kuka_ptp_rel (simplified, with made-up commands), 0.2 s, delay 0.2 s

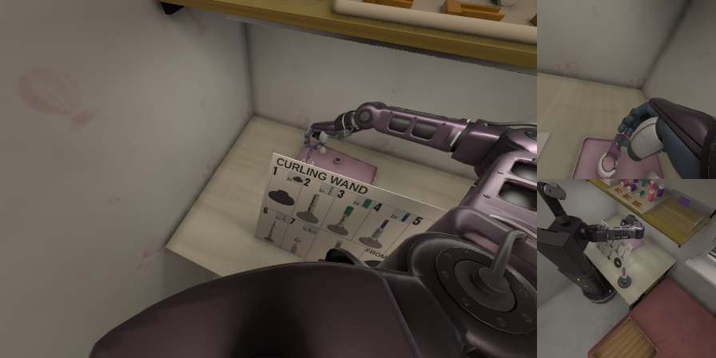R joints 75 71 -95 100 104 -35 -2, 478 -239 885, -15 31 -94, 90 43 0, 7, tips 13 31 103, 19 51 105, 5 51 105, -8 34 55, -18 33 49. Torso joints 656. Base. Camera 116 -17 1360, 49 -10 -87, -20 -98 0

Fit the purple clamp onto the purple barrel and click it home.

GRIP(13.5)
